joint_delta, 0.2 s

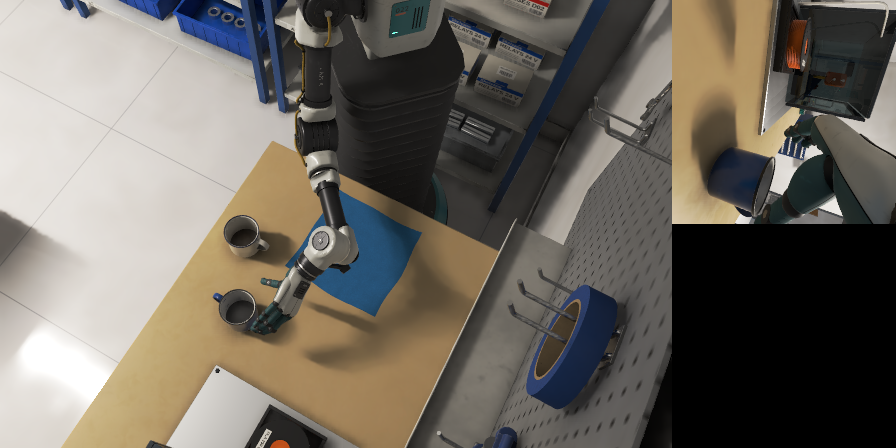R joints 20 10 72 -49 -66 6, 508 -469 105, -24 -79 -57, 96 -29 0, 96, tips 15 -12 123, 21 106 124, 4 106 125, -13 107 122, -28 104 102. Torso joints 448. Camera 962 -423 1543, -39 11 -92, 28 96 0

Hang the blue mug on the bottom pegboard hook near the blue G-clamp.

R486522466505535536500i500500500r500500500
